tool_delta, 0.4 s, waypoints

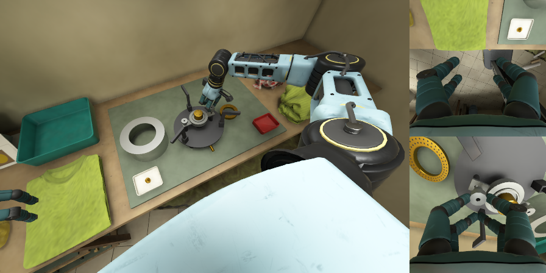R 19 516 480, -16 98 9, -62 -2 -79, 21, tips 19 -18 131, 19 19 131, -19 5 127, -19 -5 126. L -407 351 11, 2 100 1, 89 -2 46, 62, tips 19 39 131, 19 -39 131, -19 -39 131, -19 39 131. Base. Head -34 59. Camera 665, 0 86 51, 100 0 0

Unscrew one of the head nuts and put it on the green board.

R556564480502500509485t500520492i500469485m500486492r500514492 L499499500500500500501t500500500i500500500m500500500r500500500 B500500500
